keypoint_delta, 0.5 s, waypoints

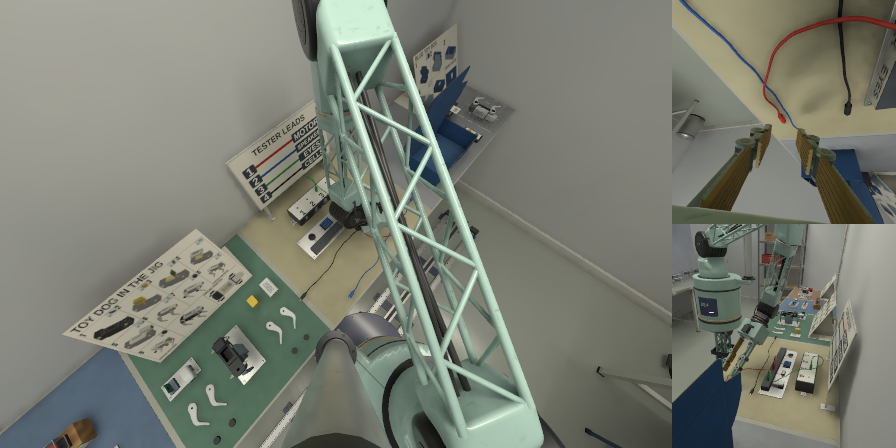R 261 861 417, 67 68 28, -38 -1 93, 50. Base. Head 42 66. Camera 940, 0 91 41, 100 0 0

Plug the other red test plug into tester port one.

R553546460468485609459479542 B500500500 E499499
